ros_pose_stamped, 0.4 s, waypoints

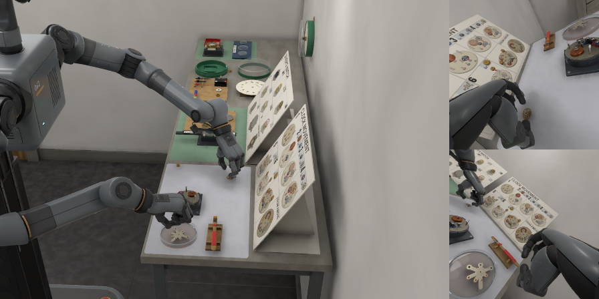R 520 -212 113, 30 9 -95, 91 29 31, 3, tips 17 32 107, 25 60 109, 6 44 74, -13 40 66. L 638 156 24, 0 0 -100, -63 78 0, 19, tips 17 -22 107, 26 -71 109, 6 -44 75, -13 -40 67. Base. Camera 684 -1330 1092, -3 84 -55, 100 5 1
right_pose: {position: {x: 0.5197, y: -0.2118, z: 0.1130}, orientation: {x: 0.581, y: 0.798, z: 0.125, w: 0.094}}
right_gripper: {position: 0.0030}
right_thumb: {thumb_x: 0.0173, thumb_y: 0.0324, thumb_z: 0.1075}
right_index: {index_x: 0.0251, index_y: 0.0601, index_z: 0.1088}
right_middle: {middle_x: 0.0056, middle_y: 0.0437, middle_z: 0.0745}
right_ring: {ring_x: -0.0131, ring_y: 0.0405, ring_z: 0.0665}
left_pose: {position: {x: 0.6379, y: 0.1563, z: 0.0237}, orientation: {x: -0.332, y: 0.943, z: 0.002, w: 0.000}}
left_gripper: {position: 0.0188}
left_thumb: {thumb_x: 0.0172, thumb_y: -0.0219, thumb_z: 0.1073}
left_index: {index_x: 0.0261, index_y: -0.0707, index_z: 0.1089}
left_middle: {middle_x: 0.0056, middle_y: -0.0436, middle_z: 0.0745}
left_ring: {ring_x: -0.0131, ring_y: -0.0403, ring_z: 0.0666}
base: {forward: 0.0000, left: 0.0000, turn_left: 0.000}

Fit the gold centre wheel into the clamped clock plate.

right_pose: {position: {x: 0.5199, y: -0.2120, z: 0.1128}, orientation: {x: 0.581, y: 0.798, z: 0.125, w: 0.094}}
right_gripper: {position: 0.0032}
right_thumb: {thumb_x: 0.0172, thumb_y: 0.0317, thumb_z: 0.1075}
right_index: {index_x: 0.0247, index_y: 0.0596, index_z: 0.1087}
right_middle: {middle_x: 0.0056, middle_y: 0.0438, middle_z: 0.0743}
right_ring: {ring_x: -0.0133, ring_y: 0.0403, ring_z: 0.0660}
left_pose: {position: {x: 0.6426, y: 0.1553, z: 0.0157}, orientation: {x: -0.331, y: 0.944, z: 0.002, w: 0.001}}
left_gripper: {position: 0.0192}
left_thumb: {thumb_x: 0.0171, thumb_y: -0.0219, thumb_z: 0.1077}
left_index: {index_x: 0.0263, index_y: -0.0707, index_z: 0.1089}
left_middle: {middle_x: 0.0056, middle_y: -0.0436, middle_z: 0.0746}
left_ring: {ring_x: -0.0131, ring_y: -0.0403, ring_z: 0.0667}
